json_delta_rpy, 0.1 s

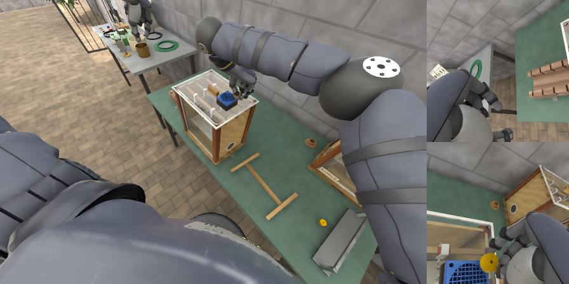R 551 89 1081, 0 -1 -100, 53 -85 1, 0, tips 4 40 121, 25 56 126, 2 50 123, -10 43 56, -22 42 51. L 548 437 1225, 0 32 -95, -100 0 0, 16, tips 15 -25 124, 16 -68 126, 6 -43 74, -10 -40 66, -21 -39 59. Base. Head 21 56. Camera 115 23 1418, 52 20 -83, 36 -93 0

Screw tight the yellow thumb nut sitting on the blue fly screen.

{"right": {"position": {"x": -0.2, "y": 0.3, "z": 0.1}, "rotation": {"roll": 0.0, "pitch": -0.2, "yaw": -1.2}, "grip": 0.01, "thumb": {"thumb_x": -1.9, "thumb_y": -16.0, "thumb_z": 4.6}, "index": {"index_x": 2.3, "index_y": 12.7, "index_z": 2.6}, "middle": {"middle_x": -0.2, "middle_y": 11.1, "middle_z": 3.1}, "ring": {"ring_x": 0.0, "ring_y": -1.0, "ring_z": 2.6}, "little": {"little_x": 0.5, "little_y": -0.6, "little_z": 3.1}}}
